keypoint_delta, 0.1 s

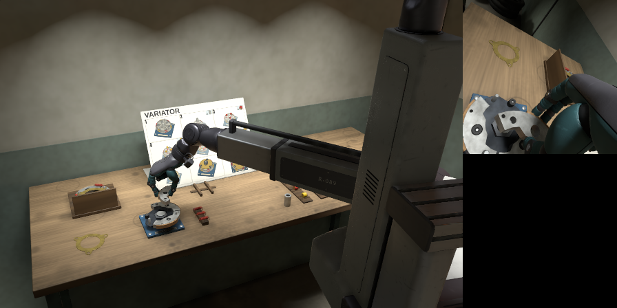R -204 719 1116, 1 100 0, -100 1 4, 27, tips 16 26 122, 23 68 123, 7 68 123, -8 29 64, -17 31 57. Base. Camera 1674, 1 46 89, 100 -2 0

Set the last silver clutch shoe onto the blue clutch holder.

R456512474485499504515499491t502525490i499488497m499486495r500500499l500500501 B500500500
